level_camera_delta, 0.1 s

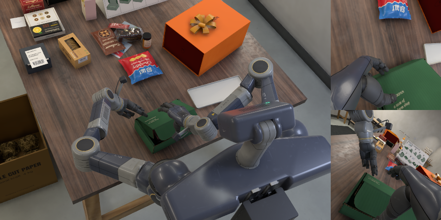R 143 1323 851, -23 95 19, -52 -29 80, 96, tips 15 -19 119, 21 112 120, 4 113 121, -12 112 118, -27 108 100. L 38 1390 941, 87 47 -18, 23 -68 -69, 59, tips 15 -10 125, 23 -84 126, 6 -84 126, -10 -40 66, -21 -39 60. Base. Camera 1496, 8 82 57, 100 -10 0

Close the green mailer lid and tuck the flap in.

R500517503494499496500t500496498i500503498m500503498r500505498l499506495 L503507495502500501509t500505500i500496500m500496500r500500501l501500500 B500500500
